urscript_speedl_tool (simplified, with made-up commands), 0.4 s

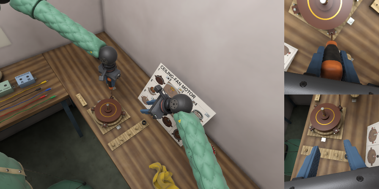R 92 699 407, -55 76 36, 53 -1 85, 46. L -101 775 599, 0 100 0, -85 0 52, 29. Base. Camera 1801, 9 82 56, 99 -10 0

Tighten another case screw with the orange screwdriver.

right: speedl(in_tool([0.000, 0.000, 0.000, 0.00, 0.00, 0.00]), a=5)
right: rq_move(147)
left: speedl(in_tool([-0.001, 0.002, -0.007, 0.01, 0.00, 1.68]), a=5)
left: rq_move(211)
set_base([0.000, 0.000, 0.000])
